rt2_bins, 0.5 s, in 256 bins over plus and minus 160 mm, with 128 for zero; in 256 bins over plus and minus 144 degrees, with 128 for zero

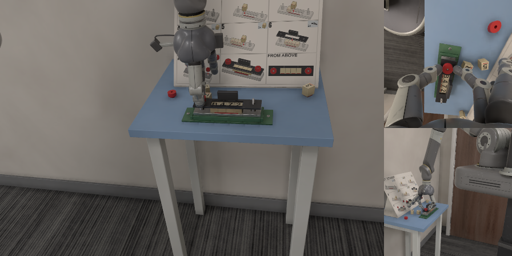R 542 -162 67, 0 0 -100, 95 32 0, 24, tips 0 -26 175, 30 116 164, 0 22 178, -30 118 163. Base. Camera -114 -489 477, 72 40 -57, 42 -90 -11

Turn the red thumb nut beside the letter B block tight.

0 128 128 128 128 128 126 248 128 148 119 128 120 134 128 99 112 128 122 133 128 128 128
